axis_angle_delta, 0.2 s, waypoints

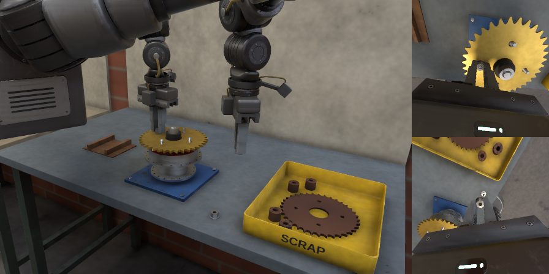R 428 -285 183, 0 0 -100, -51 -86 0, 16. L 387 12 143, 0 0 -100, 31 -95 0, 16. Base. Camera -54 -786 471, 57 74 -36, 80 -60 3

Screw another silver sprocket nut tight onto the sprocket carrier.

right position: 0.0 -0.1 0.0; rotation: 0.61 -0.70 -0.37 0.2; gripper: 0.0
left position: 0.0 -0.1 0.0; rotation: 0.00 0.00 -1.00 28.0; gripper: 3.1
base: 0.0 0.0 0.0
